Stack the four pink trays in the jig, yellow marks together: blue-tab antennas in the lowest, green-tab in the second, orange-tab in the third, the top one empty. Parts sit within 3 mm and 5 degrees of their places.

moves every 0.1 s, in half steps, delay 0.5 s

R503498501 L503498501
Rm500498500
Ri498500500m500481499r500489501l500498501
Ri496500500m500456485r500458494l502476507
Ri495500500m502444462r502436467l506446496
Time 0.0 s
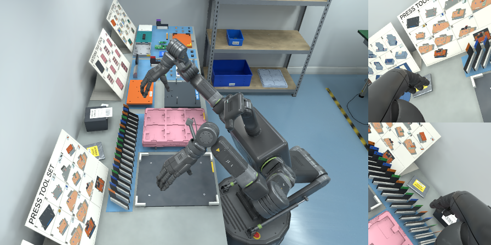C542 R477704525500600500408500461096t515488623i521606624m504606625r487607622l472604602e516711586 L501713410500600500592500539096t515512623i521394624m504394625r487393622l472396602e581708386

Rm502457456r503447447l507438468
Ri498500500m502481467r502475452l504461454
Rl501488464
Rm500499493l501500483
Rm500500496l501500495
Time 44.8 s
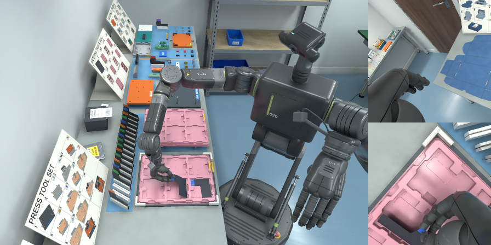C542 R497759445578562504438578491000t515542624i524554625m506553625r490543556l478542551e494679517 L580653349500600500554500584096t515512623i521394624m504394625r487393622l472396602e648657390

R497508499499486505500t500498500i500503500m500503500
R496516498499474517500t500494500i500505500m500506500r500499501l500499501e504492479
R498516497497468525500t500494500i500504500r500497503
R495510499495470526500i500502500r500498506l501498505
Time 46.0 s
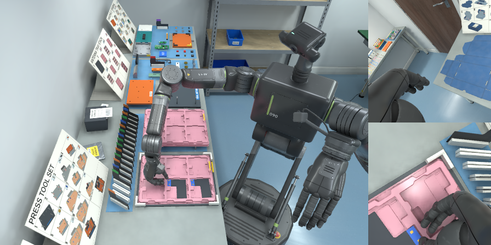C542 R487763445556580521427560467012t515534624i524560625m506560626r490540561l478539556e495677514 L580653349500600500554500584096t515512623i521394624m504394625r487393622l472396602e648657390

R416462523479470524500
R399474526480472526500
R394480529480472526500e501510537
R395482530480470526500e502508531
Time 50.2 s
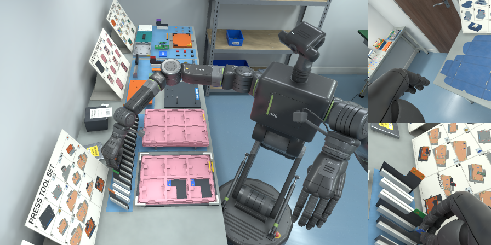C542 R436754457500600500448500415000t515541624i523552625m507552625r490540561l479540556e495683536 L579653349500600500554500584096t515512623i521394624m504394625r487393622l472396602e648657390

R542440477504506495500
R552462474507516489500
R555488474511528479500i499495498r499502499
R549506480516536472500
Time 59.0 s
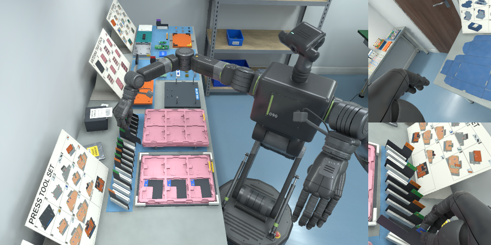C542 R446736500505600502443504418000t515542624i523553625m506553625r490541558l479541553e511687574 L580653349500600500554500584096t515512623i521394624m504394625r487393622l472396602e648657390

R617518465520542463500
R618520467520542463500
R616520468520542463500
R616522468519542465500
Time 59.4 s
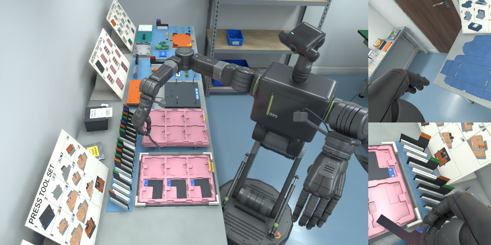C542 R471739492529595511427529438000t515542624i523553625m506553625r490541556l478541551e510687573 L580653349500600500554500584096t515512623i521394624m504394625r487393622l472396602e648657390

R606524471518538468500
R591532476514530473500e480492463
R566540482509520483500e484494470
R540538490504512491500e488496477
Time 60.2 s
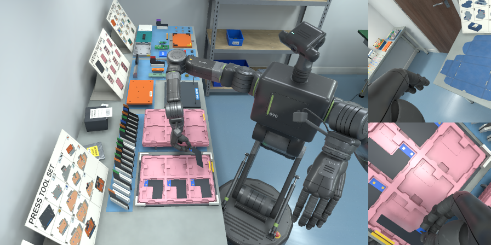C542 R518749479573568503432573494000t515542624i523553625m506553625r490543556l478541551e501683558 L580653349500600500554500584096t515512623i521394624m504394625r487393622l472396602e648657390

hold
hold
hold
hold
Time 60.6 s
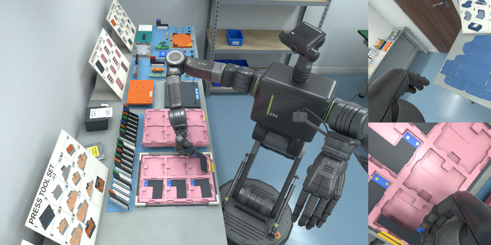C542 R522755478576566501434575497000t515542624i523553625m506553625r490543556l478541551e499682555 L579653349500600500554500584096t515512623i521394624m504394625r487393622l472396602e648657390

R501500502
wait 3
R502502499497496495500
R500506500493494492500
R500510500
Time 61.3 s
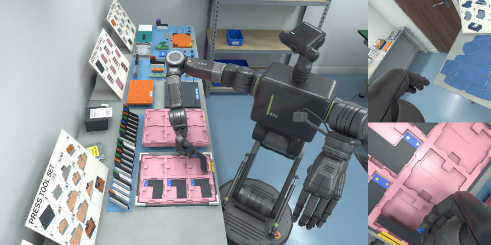C542 R522756478575566501434575497000t514542624i523553625m506553625r490543556l478541551e499682554 L580653349500600500554500584096t515512623i521394624m504394625r487393622l472396602e648657390

R503512501499498498500
R503512501
R503508501
hold
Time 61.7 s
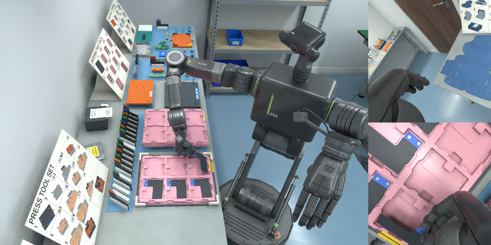C542 R522756478577564501436577495000t514542624i523553625m506553625r490543556l478541551e499682554 L580653349500600500554500584096t515512623i521394624m504394625r487393622l472396602e648657390

R503500501
hold
hold
R500498500501500497500t500509497i500496499m500495498
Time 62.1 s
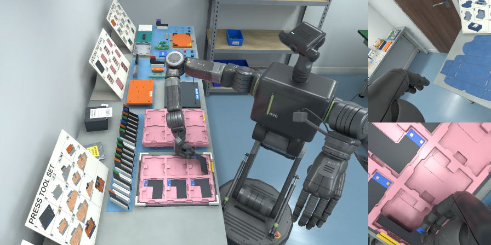C542 R522759478578563502438578493000t514542624i523553625m506553625r490543556l478541551e499683554 L579653349500600500554500584096t515512623i521394624m504394625r487393622l472396602e648657390

R500500500500500493500t500503499i500499499m500498499
R498502501500500493500t500499500i500501500m500501500
R497504499500498496500t500499500m500501500
R497510499499486505500t500498500i500502500m500502500
R497516499499474517500t500498500i500503500m500503500
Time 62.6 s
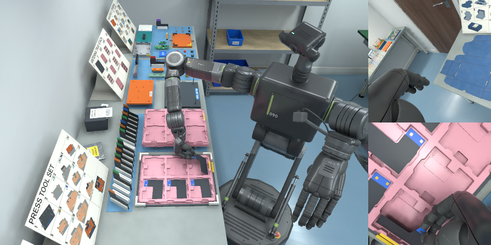C542 R522760478578563502438578493000t514542624i523553625m506553625r490543556l478541551e499683554 L580653349500600500554500584096t515512623i521394624m504394625r487393622l472396602e648657390

R497516499497470525500t500494500i500506500m500506500r500499501l500499501
R493512497493470527500r500499502l501498503
R471498499492474530500i500502500r500498506l501498505
R453482500491482528500r500499504
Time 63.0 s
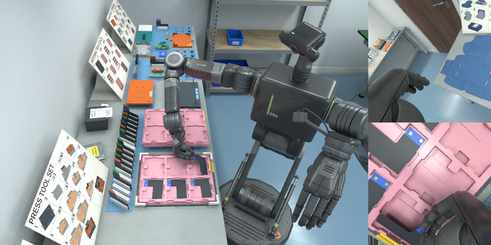C542 R521760478581559502441581492000t515540624i523555625m506554625r490543556l478541551e499683553 L579653349500600500554500584096t515512623i521394624m504394625r487393622l472396602e648657390

R463470501492490521500r501497504
R484462500494492513500r500498503l500500502
R492444502493488511500r500499503
R485430509491486512500r500500502l500500502
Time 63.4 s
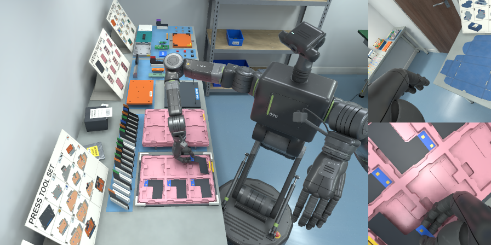C542 R519764478568571516432570477009t514535624i523560625m506559625r490542557l478540552e498683550 L580653349500600500554500584096t515512623i521394624m504394625r487393622l472396602e648657390

R464436526489482513500
R441452542489480516500r500501502l501500502
R422470556489480516500
R411482565489480516500e547524567
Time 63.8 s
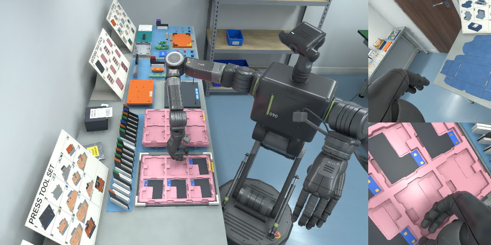C542 R511760478554582518425557466011t515534624i523560625m506560626r490539562l479539556e499683553 L579653349500600500554500584096t515512623i521394624m504394625r487393622l472396602e648657390

R406486568489480516500e547528563
R407486567489480516500e544526553
R404488569489480516500e540524544
R404488569487480517500
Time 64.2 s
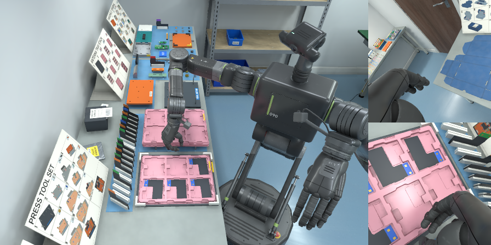C542 R502747483543589518425546453011t515534624i523560625m506560626r490539565l479539558e504684565 L580653349500600500554500584096t515512623i521394624m504394625r487393622l472396602e648657390

R407488567488480519500
R406488568490480518500
R404486569490480518500e509512507
R407488567489480516500e501516497
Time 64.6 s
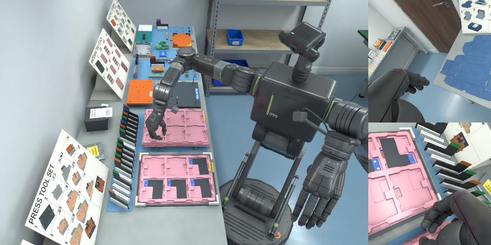C542 R481745497530594515428533438011t515534624i523560625m506560626r490540566l479539559e514689578 L579653349500600500554500584096t515512623i521394624m504394625r487393622l472396602e648657390

R411492565489482516500
R417498559489482516500
R436518545492486514500
R459536529496492509500
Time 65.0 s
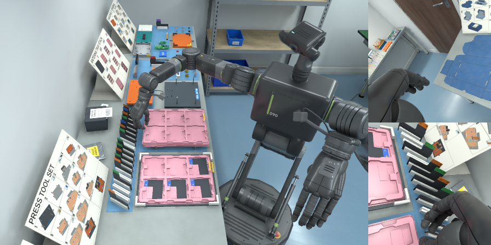C542 R460743512516598509435518426011t515534624i523560625m506560626r490540566l479539559e519692583 L580653349500600500554500584096t515512623i521394624m504394625r487393622l472396602e648657390

R483546515499496505500
R496546505
R503534501
R503518498
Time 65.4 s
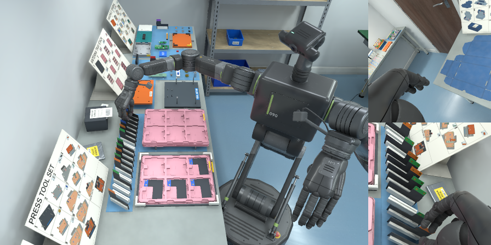C542 R439742526504600502445504417011t515534624i523560625m506560626r490540566l479539559e517693581 L580653349500600500554500584096t515512623i521394624m504394625r487393622l472396602e648657390

hold
hold
hold
hold
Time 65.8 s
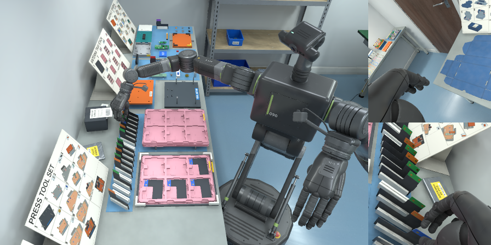C542 R433751530500600500448500414011t515534624i523560625m506560626r490540566l479539559e515693579 L580653349500600500554500584096t515512623i521394624m504394625r487393622l472396602e648657390

hold
Rm501501500
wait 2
Rt500505500i500496500m500495500
hold
Rt500505500m500495500
Rt500505500i500496500m500495500
Rt500505500i500496500m500495500
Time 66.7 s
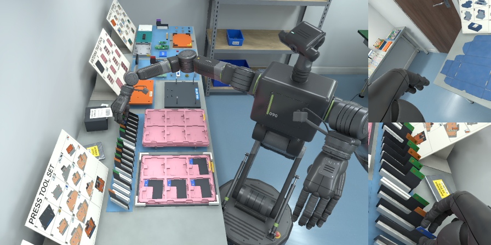C542 R433754530500600500448500415011t515534624i523560625m506560625r490540566l479539559e515693579 L580653349500600500554500584096t515512623i521394624m504394625r487393622l472396602e648657390

Ri500496500
Ri500500499m500498499
Rt501508497i499499499m499497498r500500499l500500499
Rt502513495i499497499m499495497r500500497l500500497
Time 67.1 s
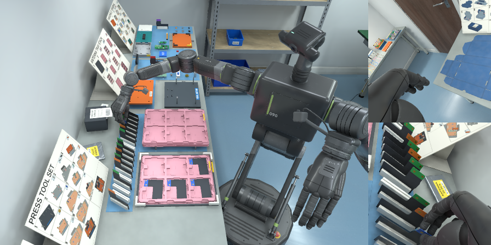C542 R433754530500600500448500414002t515539624i524556625m506555625r490540566l479539559e515693579 L580653349500600500554500584096t515512623i521394624m504394625r487393622l472396602e648657390

Rt502514494i499495498m499493496
Ri499494498r500500497
R503496498m500492496r500500497l501501498
Rl501501498
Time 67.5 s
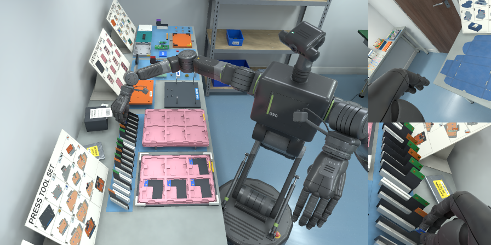C542 R433754530500600500448500414000t515540625i524554625m507553626r490540566l479539559e515693579 L580653349500600500554500584096t515512623i521394624m504394625r487393622l472396602e648657390

Rr500500497l501501498
R503492501r500500497l500500498
R503482501
R504460500t501513495r500501497l500500498
R510434497e507504508
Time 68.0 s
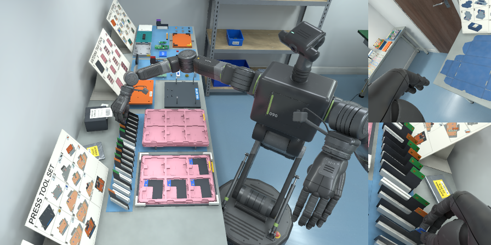C542 R433754529500600500448500414000t515542624i524553625m506553625r490540562l479539556e515693579 L580653349500600500554500584096t515512623i521394624m504394625r487393622l472396602e648657390

R522422487502502499500
R540426474502504496500r499501499l500501499
R560446457505510490500
R576476440510522482500
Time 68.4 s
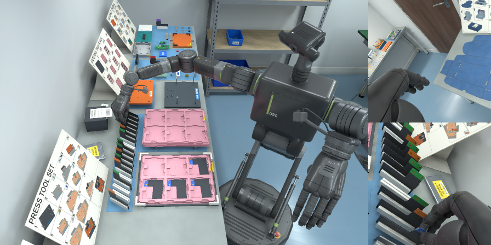C542 R434752529500600500448500414000t515542624i524553625m507553625r490540559l479540553e515693579 L580653349500600500554500584096t515512623i521394624m504394625r487393622l472396602e648657390

R582498427516532472500r500502499l500501499e490488492
R582508423519538465500
R579514422520542463500
R583518420520544463500
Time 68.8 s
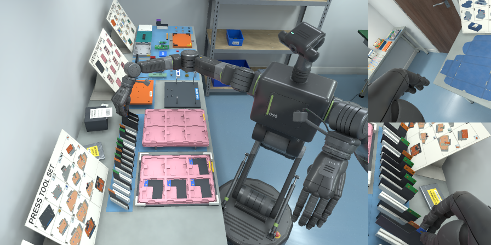C542 R438738527501600500447501415000t515542624i524553625m507552625r490541557l479540552e518693581 L580653349500600500554500584096t515512623i521394624m504394625r487393622l472396602e648657390

R581516421521544464500
R580516424522544463500
R581516426521546462500
R584516426520546463500
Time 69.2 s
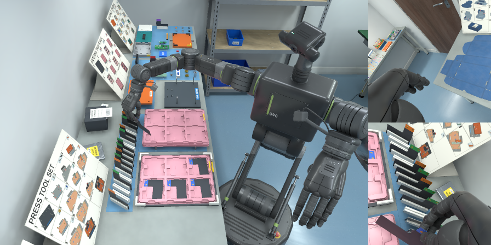C542 R455736513520598509432520429000t515542624i524553625m507552625r490543556l478542551e516691581 L580653349500600500554500584096t515512623i521394624m504394625r487393622l472396602e648657390

R578522432517540466500
R567528441516534472500
R552538455513526478500e477492451
R534548471505514490500e487494466
